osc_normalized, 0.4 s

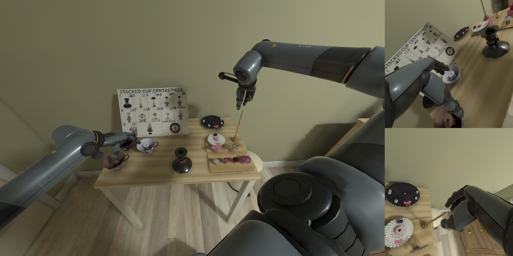R 453 -553 1008, 1 -5 -100, 35 -93 5, 33, tips 17 23 124, 26 73 125, 6 73 125, -13 40 66. L 615 -23 860, 7 -12 -99, -46 87 -14, 96, tips 17 13 122, 29 -106 123, 6 -107 125, -13 -40 67. Base. Head -34 39. Camera 122 -49 1306, 65 -44 -62, -56 -83 0

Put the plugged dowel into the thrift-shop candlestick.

[-0.057, -0.167, -0.003, 0.001, -0.010, -0.147, 0.56, 0.000, 0.053, -0.012, 0.000, -0.031, -0.006, 0.000, -0.028, -0.006, 0.000, 0.000, 0.000, 0.006, -0.020, -0.021, -0.001, -0.006, -0.024, -1.00, 0.000, 0.000, 0.000, 0.000, 0.000, 0.000, 0.000, 0.000, 0.000, 0.000, 0.000, 0.000, 0.000, 0.000, 0.000, 0.000, 0.000]
